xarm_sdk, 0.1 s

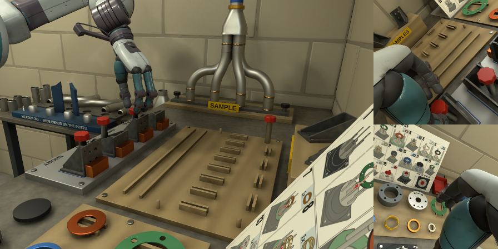R 691 -277 322, 0 0 -100, 95 -32 0, 119, tips 21 -14 152, 30 130 154, 6 130 155. L 654 260 105, 0 0 -100, -96 28 0, 37, tips 22 -29 154, 34 -86 154, 9 -86 154. Base. Camera 1091 -311 295, -41 85 -33, 90 44 2
right.set_servo_cartesian([690.7, -277.1, 321.9, 180.0, -0.1, 71.1])
right.set_gripper_position(850)
right.move_thumb(21.3, -13.6, 151.9)
right.move_index(29.9, 129.6, 153.6)
right.move_middle(5.7, 130.3, 154.5)
left.set_servo_cartesian([654.2, 259.9, 104.6, 179.8, -0.2, -106.2])
left.set_gripper_position(263)
left.move_thumb(21.5, -29.1, 153.6)
left.move_index(33.5, -86.3, 154.2)
left.move_middle(9.1, -86.3, 154.0)
base.move(0.0, 0.0, 0.0)

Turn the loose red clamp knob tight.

right.set_servo_cartesian([691.1, -275.9, 322.0, 180.0, -0.1, 71.1])
left.set_servo_cartesian([653.9, 261.1, 104.0, 179.5, 0.3, -86.5])
left.move_thumb(21.6, -29.1, 153.6)
left.move_index(33.5, -86.2, 154.2)
base.move(0.1, 0.1, 0.0)
